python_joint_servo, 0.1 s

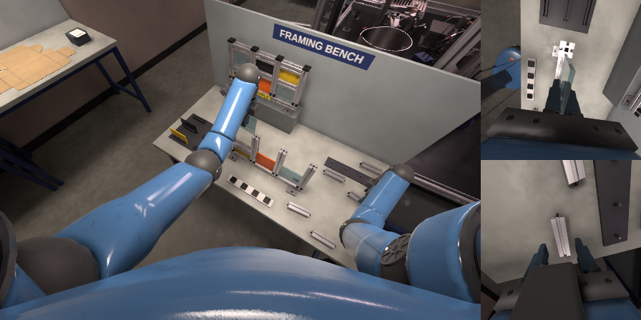R joints 48 19 70 0 -89 -95, 393 -564 65, 0 0 -100, 73 -68 0, 54. L joints -24 47 62 -3 -108 -101, 638 -21 288, 3 5 -100, 83 -56 0, 9. Torso joints 845. Base. Camera 97 -1 909, 50 0 -86, -1 -100 0
right.servo_j([0.837, 0.330, 1.218, -0.002, -1.551, -1.661])
right.gripper.move(0.054)
left.servo_j([-0.421, 0.822, 1.074, -0.058, -1.883, -1.765])
left.gripper.move(0.009)
torso.move(0.845)
base.move(0.000, 0.000, 0.000)

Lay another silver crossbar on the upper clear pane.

right.servo_j([0.836, 0.328, 1.210, -0.004, -1.540, -1.660])
left.servo_j([-0.422, 0.821, 1.079, -0.058, -1.886, -1.765])
left.gripper.move(0.000)
